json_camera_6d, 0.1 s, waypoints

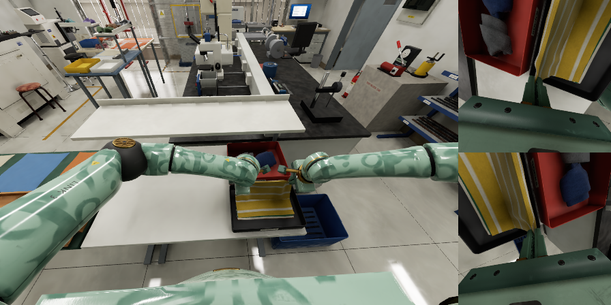R 262 119 635, 0 36 93, -5 -93 36, 3. L 42 126 627, -1 36 93, 5 93 -36, 3. Base. Head -3 48. Camera 686, 0 -67 -74
{"right": {"position": [0.262, 0.119, 0.635], "rotation": [-0.999, 0.044, -0.020, -0.048, -0.933, 0.356], "gripper": 0.003}, "left": {"position": [0.042, 0.126, 0.627], "rotation": [0.999, -0.047, 0.025, 0.053, 0.933, -0.357], "gripper": 0.003}, "base": [0.000, 0.000, 0.000], "head": [-0.051, 0.836]}

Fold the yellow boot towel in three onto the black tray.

{"right": {"position": [0.262, 0.107, 0.640], "rotation": [-0.999, 0.049, -0.014, -0.051, -0.923, 0.381], "gripper": 0.005}, "left": {"position": [0.041, 0.113, 0.633], "rotation": [0.999, -0.046, 0.027, 0.053, 0.923, -0.381], "gripper": 0.006}, "base": [0.000, 0.000, 0.000], "head": [-0.054, 0.838]}
